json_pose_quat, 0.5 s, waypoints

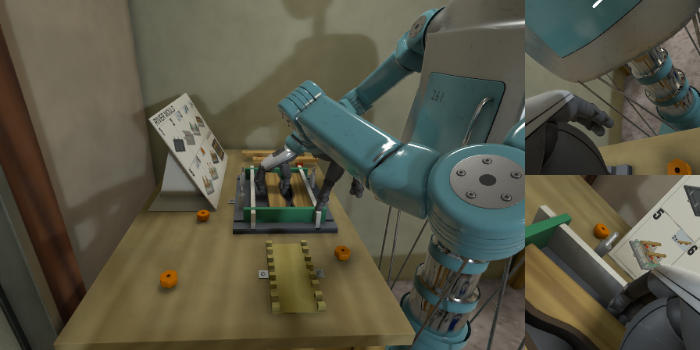R 441 -215 40, 0 0 -100, 100 -1 0, 40, tips 14 17 124, 21 72 126, 4 72 126. L 327 20 143, 0 0 -100, 86 51 0, 96, tips 15 9 124, 22 -103 125, 4 -103 126. Base. Camera 524 533 431, -6 -91 -41, -100 6 2
{"right": {"position": [0.441, -0.215, 0.040], "rotation": [0.001, -0.711, -0.703, 0.002], "gripper": 0.040, "thumb": [0.014, 0.017, 0.124], "index": [0.021, 0.072, 0.126], "middle": [0.004, 0.072, 0.126]}, "left": {"position": [0.327, 0.020, 0.143], "rotation": [0.003, -0.497, -0.867, 0.000], "gripper": 0.096, "thumb": [0.015, 0.009, 0.124], "index": [0.022, -0.103, 0.125], "middle": [0.004, -0.103, 0.126]}, "base": [0.000, 0.000, 0.000]}

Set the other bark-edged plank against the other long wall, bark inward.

{"right": {"position": [0.438, -0.215, 0.059], "rotation": [0.000, -0.712, -0.703, 0.001], "gripper": 0.046, "thumb": [0.014, 0.013, 0.124], "index": [0.021, 0.076, 0.126], "middle": [0.004, 0.076, 0.126]}}
